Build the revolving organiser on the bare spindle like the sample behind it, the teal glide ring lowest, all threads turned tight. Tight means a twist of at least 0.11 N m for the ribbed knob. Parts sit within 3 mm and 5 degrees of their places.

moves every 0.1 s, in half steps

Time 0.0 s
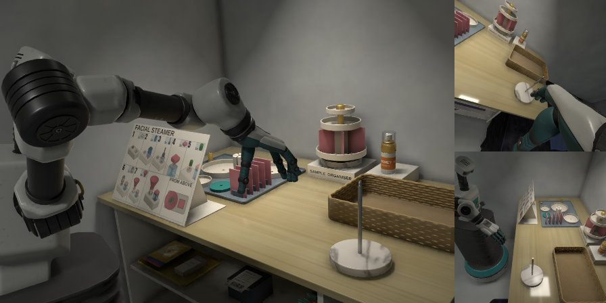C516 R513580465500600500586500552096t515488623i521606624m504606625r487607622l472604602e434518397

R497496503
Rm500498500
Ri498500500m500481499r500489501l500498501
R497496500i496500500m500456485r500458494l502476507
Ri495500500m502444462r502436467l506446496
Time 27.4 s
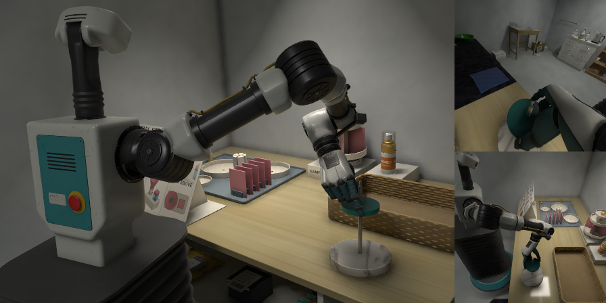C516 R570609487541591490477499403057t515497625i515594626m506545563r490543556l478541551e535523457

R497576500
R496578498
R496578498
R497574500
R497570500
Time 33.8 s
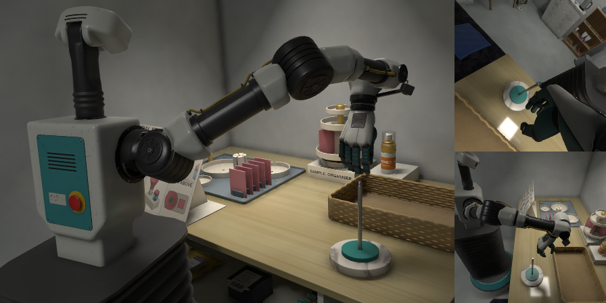C516 R580590507516596523449528419028t515525625i521567626m504568626r488567622l472567609e534521462

R497496500t500504499i500496499m500498499
Rt501513497i500493498m500496499
Rt500502500i500500499m500499500
Ri500502500 B501501503
Rt499495501m500501500 B504503510
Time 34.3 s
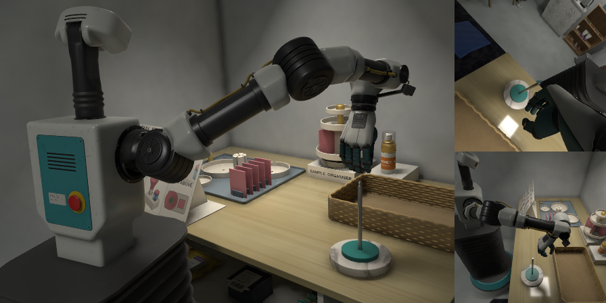C516 R581590507516596524448529420014t516533624i521562624m504563625r488565622l472567609e534521462

B508506522
B513509534
B517512545
B520514555
B523517563
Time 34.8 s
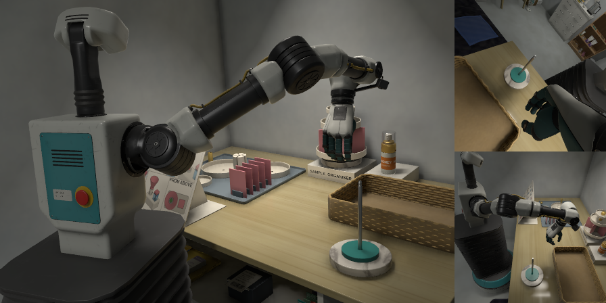C516 R573590538513596526459529413020t515529624i521564625m504564625r488565622l472567609e533521486

B525519570
B527521576
B528522579
B528522580
B528522580
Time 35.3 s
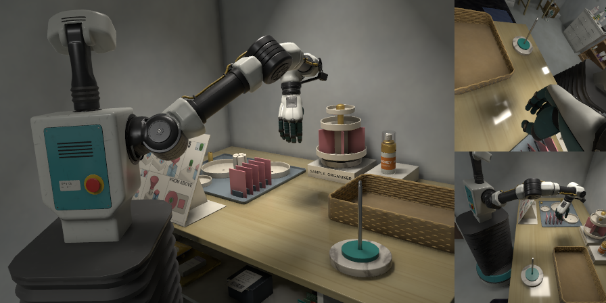C516 R545591596505596528484529406020t515529624i521564625m504564625r488565622l472567609e520521535

B528522579
B526521573
B524519568
B522516561
B519513551
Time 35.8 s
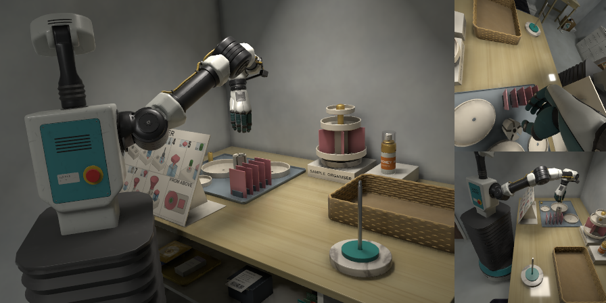C516 R508591639498596529508529405020t515529624i521564625m504564625r488565622l472567609e497521576

B515511542
B511508531
B507505519
hold
hold
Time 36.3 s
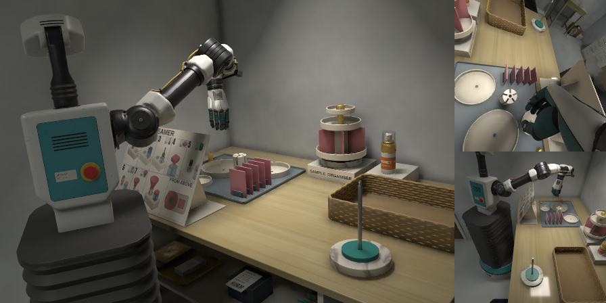C516 R486591657495596528519529406020t515529624i521564625m504564625r488565622l472567609e485521590

hold
hold
hold
hold
hold
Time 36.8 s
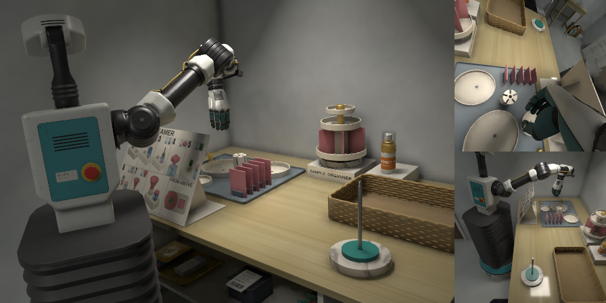C516 R487591656495596529519529406020t515529624i521564625m504564625r488565622l472567609e485521590

hold
R499502496
R496536498
R494572500500498500500
R493596501
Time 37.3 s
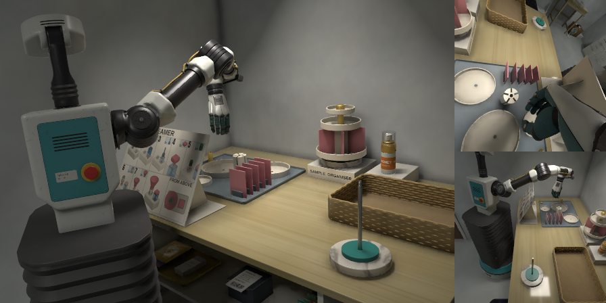C516 R486598656495596528519529406020t515529624i521564625m504564625r488565622l472567609e485523592

R493598501
R494596500
R496594498501498501500
R497590497
R497586497
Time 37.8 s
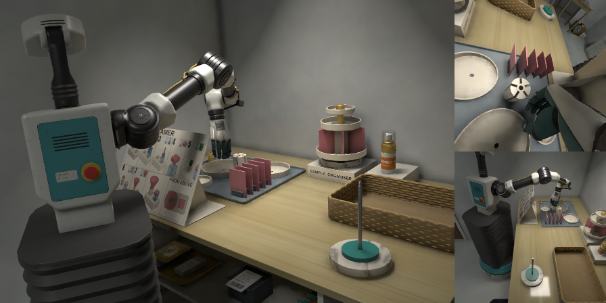C516 R485622657494596528520529406020t515529624i521564625m504564625r488565622l472567609e484532598

R499584496
R499582496
R500564497
R499542499
R497516497
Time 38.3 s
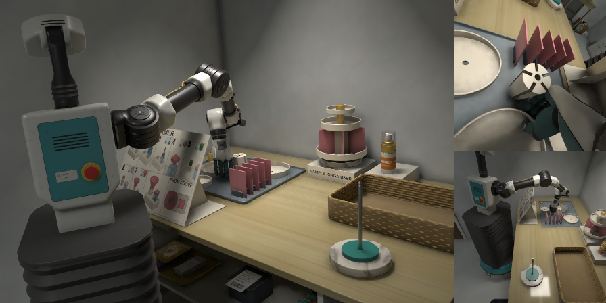C516 R485640657494596529520529407020t515529624i521564625m504564625r488565622l472567609e481540604

R499504496
hold
hold
hold
Rt500505500i500497500m500496500r500494500l501494500
hold
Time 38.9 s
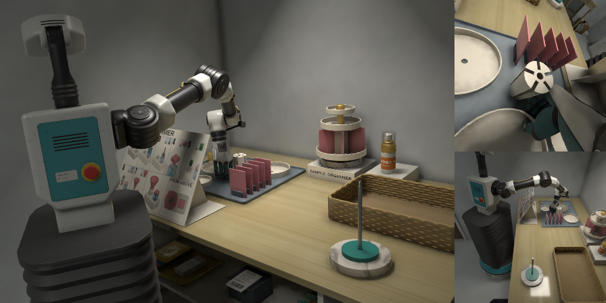C516 R485641657494596529520529407019t515530624i521564625m504563625r488564622l472566609e481541604

Ri500497500m500496500r500494500l500494500
Rt500504500i500497500m500496500r500494500l500494500
Rt500504500i500497500m500496500r500494500l500494500
Rt500504500i500496500m500496500r500494500l500494500
Rt500504500i500496500m500495500r500495499l500495500
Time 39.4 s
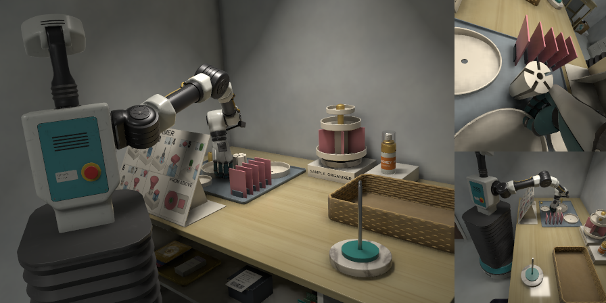C516 R485641657494596529520529407006t515537624i521558625m504557625r488554622l472556610e481541604

Rt500504500i500496500m500495500
Rt500504500i500496500m500495500
Rt500501500i500496500m500501500
Rt500500499i500496500
Rt501509497i500497499m500497499r500497500l500498500
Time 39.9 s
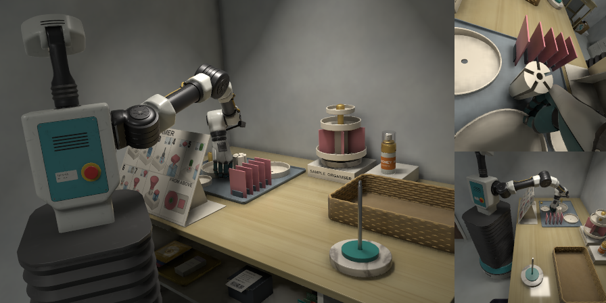C516 R485641657494596529520529407001t515539625i521554626m504554626r488551621l472553610e481541604

Rt502524490i499490495m500492497
Rt504534483i498485492m501489495
Rt504532484
Ri499484493r501496498
Rt504532484i501484493
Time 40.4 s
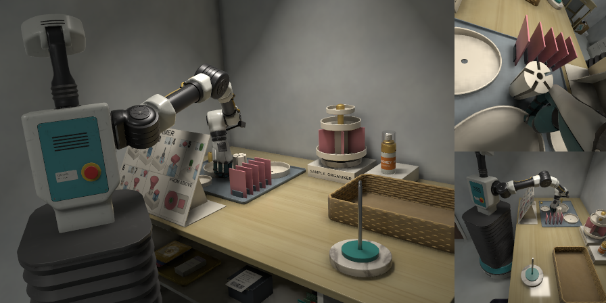C516 R485641657494596528520529407000t515542624i517554625m505553626r488547621l472551610e481541604

Rt504532483i502483492m500489494
Ri503482491
Rt504533482
Ri500481491l500506500
hold
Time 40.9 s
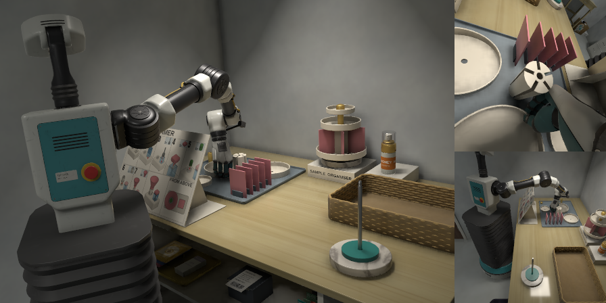C516 R485641657494596528520529406000t516542624i521554625m505552625r488545620l472552610e481541604

Rl500506500
Rm500490495l501507500
Rl501507500
Rm500491495l501508500
Ri497481490l500508500
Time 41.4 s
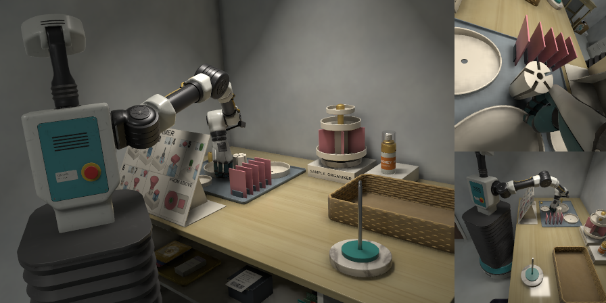C516 R485641657494596528520529406000t517542624i522554625m505552625r488545620l473563610e481541604

hold
hold
hold
R497470497
R497442497
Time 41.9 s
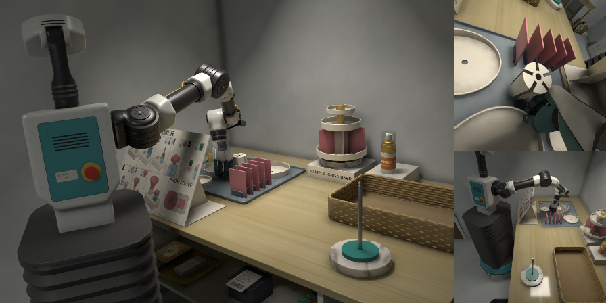C516 R485639657494596528520529406000t517542624i522553625m505552625r488546620l473569610e481540604

R497412497
R499400496
R501394499
R507396499500496500500
R527400502500488500500
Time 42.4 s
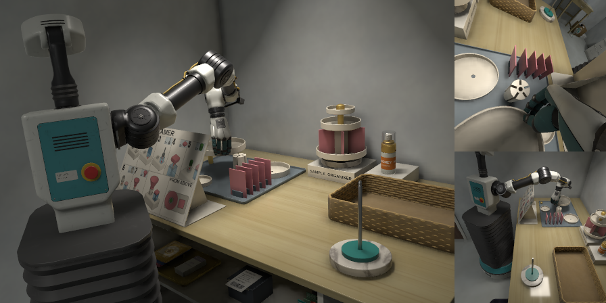C516 R486615657493596528522529407000t517542624i522553625m505552625r488546620l473569610e485531597

R547404503501480501500
R565412499501476501500
R572416492499476501500
R578418486499476499500
R578420484499476499500
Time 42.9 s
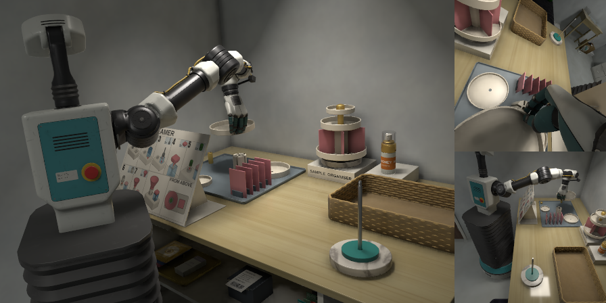C516 R501597657487596526538529412000t517542624i522553625m505552625r488546620l473569610e489527590

R575418481500474497500
R570422480501476499500
R544446486503484497500
R519474493
hold
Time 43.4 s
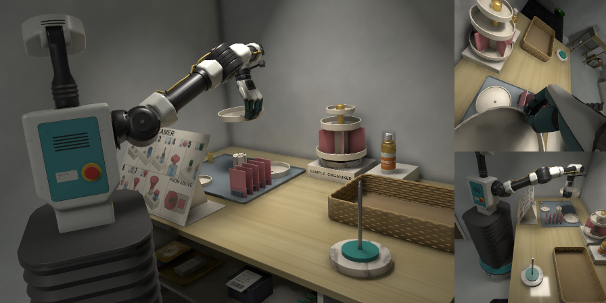C516 R515583653484596524551528419000t517542624i522553625m505552625r488546620l473569610e492525585

hold
hold
B499500497
B494501490
B488502478
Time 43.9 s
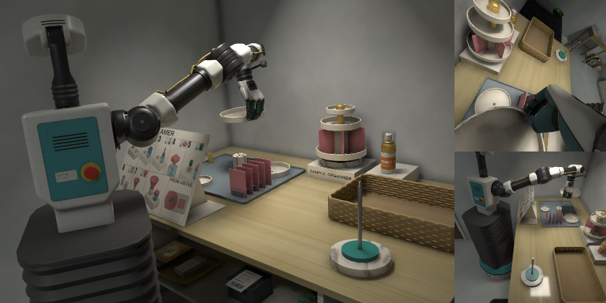C516 R517584651485596524550528418000t517542624i522553625m505552625r488546620l473569610e493525583

B481503466
B475504455
B469505446
B465506438
R494496497 B462507431
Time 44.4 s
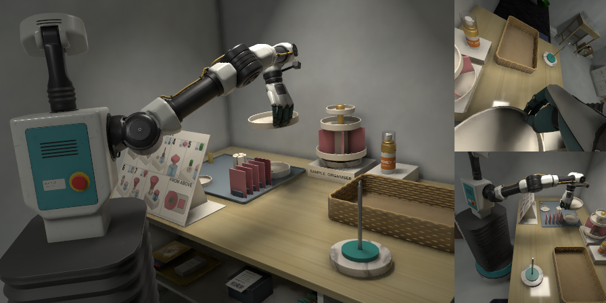C516 R542583608490596526533528410000t517542624i522553625m505552625r488546620l473569610e505525550

B459508426
B457509421
B456510420
B456509420
B457509422
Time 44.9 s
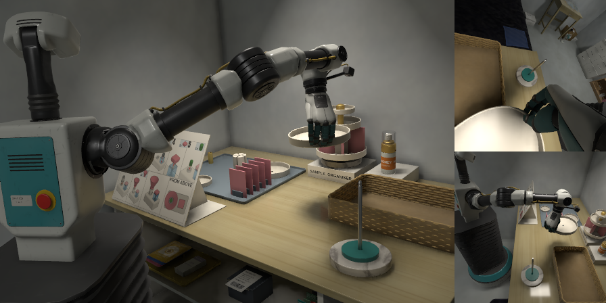C516 R561583545497596528509528404000t517542624i522553625m505552625r488546620l473569610e510525494

B460508427
B463507432
B466506438
B471506447
B476504457
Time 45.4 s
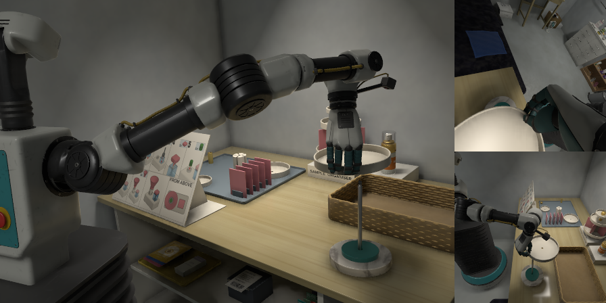C516 R564583480504596528484529406000t517542624i522553625m505552625r488546620l473569610e502525447

B482503468
B489502479
B495501490
hold
hold
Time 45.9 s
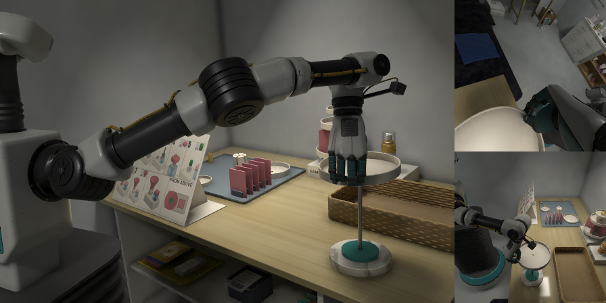C516 R562583467506596528479528406000t517542624i522553625m505552625r488546620l473569610e498525434

hold
hold
hold
hold
hold
hold
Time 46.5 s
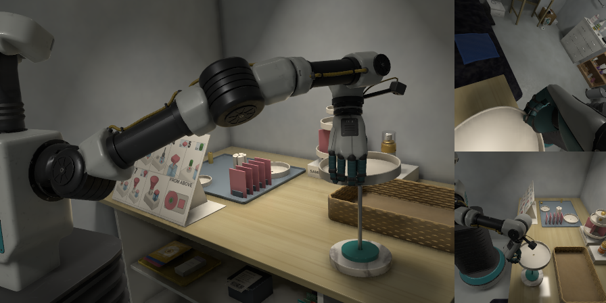C516 R562583467506596528479528406000t517542624i522553625m505552625r488546620l473569610e498525434

R497512491503500503500
R498528483505502509500
R498534483
R497526491
R494518500
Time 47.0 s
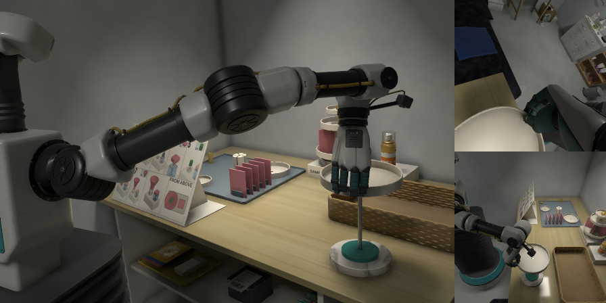C516 R563589465502596530477529407000t516542624i522553624m505552625r488546620l473569610e499529433

R494518500
R497518500
R497518500
R496510498
hold
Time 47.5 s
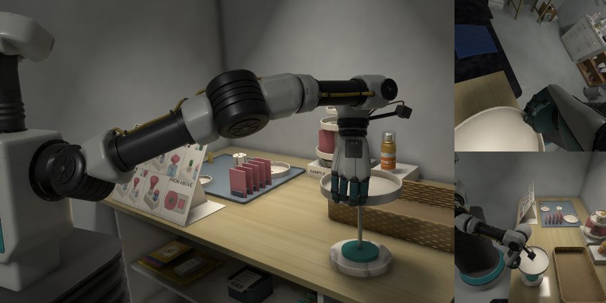C516 R562595465502596529477529407000t516542624i522553624m505552625r488546620l473569610e500531433

hold
hold
hold
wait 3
R494522497
R494552497
